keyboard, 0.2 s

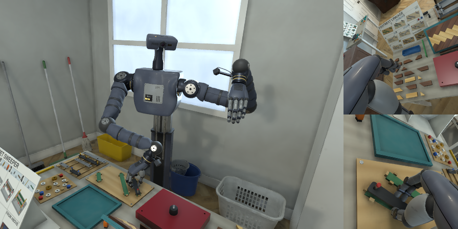R -149 688 903, -1 100 0, -93 -1 -37, 18, tips 15 31 125, 24 64 125, 6 63 126, -10 42 56, -22 41 51. L 264 248 810, 0 100 0, 27 0 96, 96, tips 15 12 123, 21 -106 124, 4 -106 125, -13 -107 122, -28 -104 102. Base. Camera 718, 2 30 95, 100 -6 0

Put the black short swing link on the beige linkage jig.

R> a1 w2 k2 q1 j5 x15
